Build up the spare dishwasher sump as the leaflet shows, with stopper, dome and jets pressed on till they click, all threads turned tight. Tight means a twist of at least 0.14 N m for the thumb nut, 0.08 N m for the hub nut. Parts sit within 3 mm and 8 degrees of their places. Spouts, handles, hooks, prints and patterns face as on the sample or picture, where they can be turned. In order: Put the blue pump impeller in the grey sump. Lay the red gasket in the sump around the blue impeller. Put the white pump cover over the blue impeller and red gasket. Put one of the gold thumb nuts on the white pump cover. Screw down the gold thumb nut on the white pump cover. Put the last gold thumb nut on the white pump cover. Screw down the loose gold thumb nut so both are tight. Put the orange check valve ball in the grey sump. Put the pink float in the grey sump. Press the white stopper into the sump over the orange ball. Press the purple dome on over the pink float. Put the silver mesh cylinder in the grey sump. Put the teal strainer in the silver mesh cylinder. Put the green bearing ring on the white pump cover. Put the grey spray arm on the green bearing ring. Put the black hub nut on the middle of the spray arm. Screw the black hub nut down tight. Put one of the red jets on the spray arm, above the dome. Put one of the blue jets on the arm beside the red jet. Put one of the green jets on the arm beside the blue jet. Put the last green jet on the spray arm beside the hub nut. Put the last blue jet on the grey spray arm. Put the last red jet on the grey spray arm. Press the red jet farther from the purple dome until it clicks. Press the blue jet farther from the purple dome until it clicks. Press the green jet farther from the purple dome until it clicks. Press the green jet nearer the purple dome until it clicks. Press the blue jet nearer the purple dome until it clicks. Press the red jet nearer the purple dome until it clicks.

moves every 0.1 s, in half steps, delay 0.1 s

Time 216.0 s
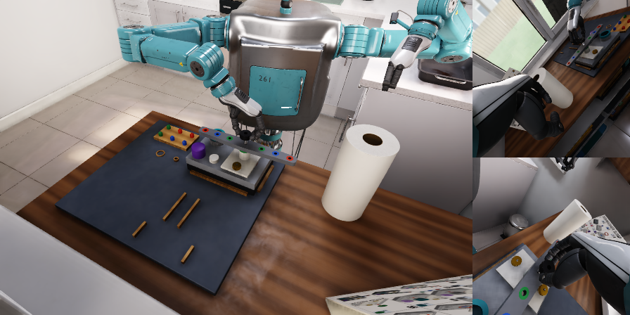C544 R510622398500600500595500468026t515526624i524566625m506568625e430580446 L606595416500600500562499579013t517473606i518434608m507457574e675583466

hold
hold
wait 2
R500502502e502492500
R500506502
R500510502
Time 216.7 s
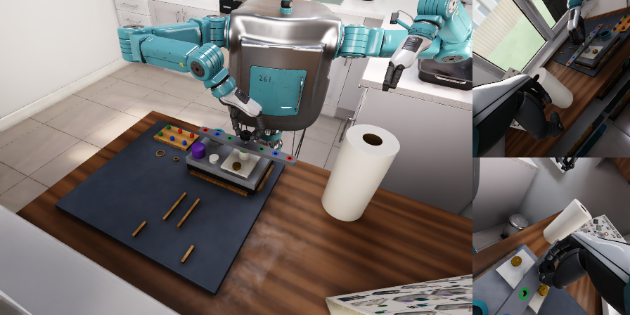C544 R510622398500600500595500468026t515526624i524566625m506568625e429579447 L606595415500600500562499579013t517473606i518434608m507457574e675583466

R500512502
R500512500
R500510500
R500510500
R500512500
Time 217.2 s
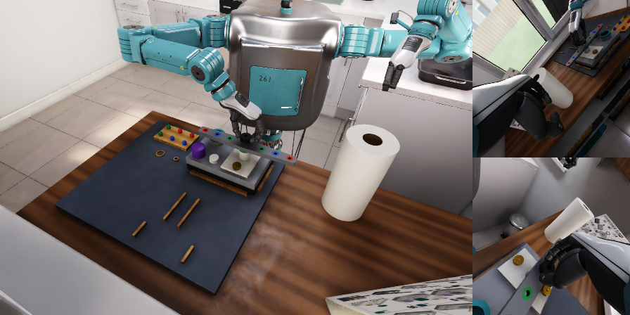C544 R510625398500600500595500468026t515526624i524566625m506568625e429580447 L606595415500600501562499579013t517473606i518434608m507457574e675583466

R500512500
R500512500
R500500500
hold
hold
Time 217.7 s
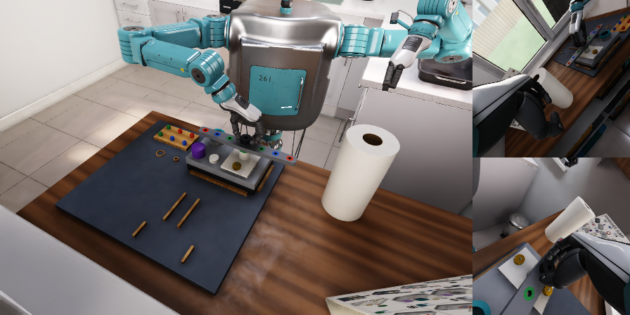C544 R510626398500600500595500468026t515526624i524566625m506568625e429581447 L606595415500600500562499579013t517473606i518434608m507457574e675583466

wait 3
Rt501508498i499496499m500497499
R498500500t500502500i500499500m500499500
Rt500499500i500501500m500501500
Rt500499500i500501500m500501500
Rt500498500i500502500m500502500
Rt500497500i500502500m500502500
Rt500493500i500507500m500507500
Rt500492500i500508500m500507500
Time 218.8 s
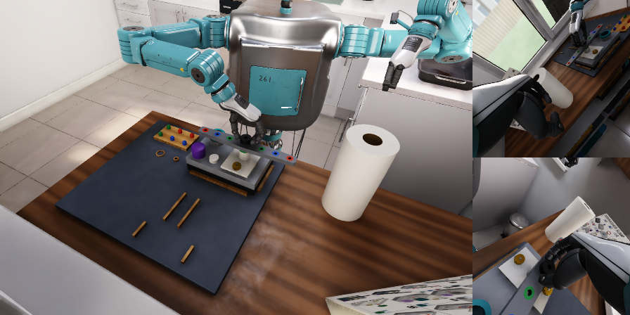C544 R510626398500600500595500468033t514522625i524570625m506571625e429581447 L606595415500600500562499579013t517473606i518434608m507457574e675583466

Rt501494500
hold
hold
hold
R504502498
R512504495500500494500
